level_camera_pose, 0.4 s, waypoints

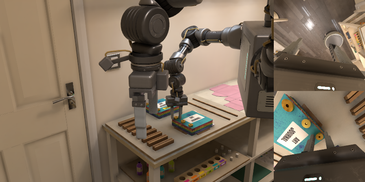R 189 666 1340, -1 100 0, -99 -1 -12, 32. L 13 274 542, 0 100 0, 25 0 97, 110. Base. Camera 1521, -1 35 94, 100 4 0
R547667585499600500401499488032 L503569385500600500525500597110 B500500500

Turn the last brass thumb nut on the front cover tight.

R547667585499600500401499488018
